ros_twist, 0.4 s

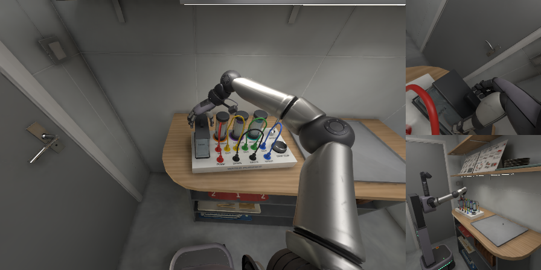R 544 -54 1029, 0 1 -100, 4 100 1, 70, tips 12 -2 105, 17 81 106, 3 80 106, -10 81 103. Base. Head -7 47. Camera 131 -11 1408, 68 -8 -73, -12 -99 0

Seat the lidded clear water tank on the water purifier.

twist: {linear: {x: -0.072, y: 0.013, z: 0.196}, angular: {x: 0.00, y: 0.00, z: 0.00}}
gripper: {position: 0.070}
thumb: {thumb_x: 0.000, thumb_y: 0.000, thumb_z: 0.000}
index: {index_x: 0.000, index_y: 0.000, index_z: 0.000}
middle: {middle_x: 0.000, middle_y: 0.000, middle_z: 0.000}
ring: {ring_x: 0.000, ring_y: 0.000, ring_z: 0.000}
cmd_vel: {linear: {x: 0.000, y: 0.000}, angular: {z: 0.000}}
head: {pan: 0.00, tilt: 0.00}
